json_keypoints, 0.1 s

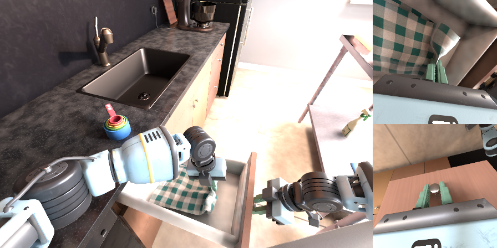R 328 -274 807, 27 41 -87, -85 53 -1, 25. L 404 -157 834, -16 -24 -96, -39 -88 29, 3. Base. Head -12 44. Camera 162 -17 1380, 70 -15 -69, -21 -98 0
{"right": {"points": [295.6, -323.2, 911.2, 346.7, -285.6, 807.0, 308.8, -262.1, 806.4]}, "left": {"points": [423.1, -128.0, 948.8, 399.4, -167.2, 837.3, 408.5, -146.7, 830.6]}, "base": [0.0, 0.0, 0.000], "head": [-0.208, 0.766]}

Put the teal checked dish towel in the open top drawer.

{"right": {"points": [294.4, -322.6, 910.3, 342.6, -283.1, 805.9, 309.7, -262.7, 805.6]}, "left": {"points": [412.3, -142.2, 926.5, 386.3, -184.4, 816.6, 396.1, -164.2, 809.1]}}
